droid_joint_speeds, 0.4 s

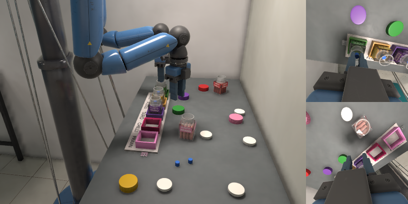R joints -8 -14 121 0 -107 63, 337 -179 142, 0 0 -100, -82 -57 0, 34. L joints -27 -12 114 0 -102 7, 331 88 112, 0 0 -100, -34 -94 0, 14. Torso joints 804. Base. Camera 98 -992 541, 15 88 -45, 98 -18 -2

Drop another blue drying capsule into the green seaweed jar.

[0.00, 0.00, 0.00, 0.00, 0.00, 0.00, 0.64, 0.00, 0.00, 0.00, 0.00, 0.00, 0.00, 0.69, 0.000, 0.000, 0.000, 0.000]
